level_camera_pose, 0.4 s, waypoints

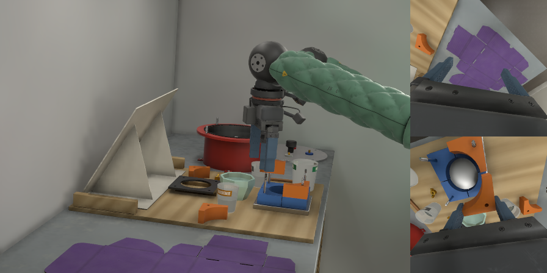R 193 440 1802, 0 100 0, -22 0 -98, 65. L 144 342 1426, 0 100 0, 19 0 -98, 110. Base. Camera 576, 1 21 98, 100 -7 0
R548610700500600500478500402065 L536585607500600500519500402110 B500500500

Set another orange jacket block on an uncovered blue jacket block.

R548617700501600500479500402055
